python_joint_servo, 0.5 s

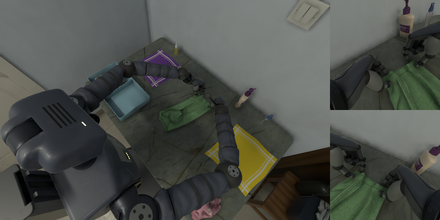R joints 76 22 -95 64 68 -35 56, 702 -46 22, -3 38 -93, 100 8 0, 13, tips 15 27 125, 15 67 126, 6 43 75, -10 40 66, -21 39 59. L joints 77 23 -96 59 86 -33 33, 707 61 22, -8 -37 -93, -98 20 0, 13, tips 15 -27 125, 15 -66 126, 6 -43 74, -10 -40 67, -22 -39 60. Torso joints 603. Base. Camera 190 -210 876, 27 35 -90, 76 -65 -2
right.servo_j([1.333, 0.391, -1.659, 1.124, 1.187, -0.605, 0.970])
right.gripper.move(0.013)
right.move_thumb(0.015, 0.027, 0.125)
right.move_index(0.015, 0.067, 0.126)
right.move_middle(0.006, 0.043, 0.075)
right.move_ring(-0.010, 0.040, 0.066)
right.move_little(-0.021, 0.039, 0.059)
left.servo_j([1.342, 0.396, -1.668, 1.032, 1.496, -0.568, 0.575])
left.gripper.move(0.013)
left.move_thumb(0.015, -0.027, 0.125)
left.move_index(0.015, -0.066, 0.126)
left.move_middle(0.006, -0.043, 0.074)
left.move_ring(-0.010, -0.040, 0.067)
left.move_little(-0.022, -0.039, 0.060)
torso.move(0.603)
base.move(0.000, 0.000, 0.000)

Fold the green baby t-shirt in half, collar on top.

right.servo_j([1.324, 0.385, -1.659, 1.113, 1.180, -0.596, 0.971])
right.gripper.move(0.014)
right.move_thumb(0.015, 0.026, 0.125)
left.servo_j([1.333, 0.389, -1.665, 1.018, 1.495, -0.561, 0.565])
left.move_middle(0.006, -0.043, 0.075)
left.move_ring(-0.010, -0.040, 0.066)
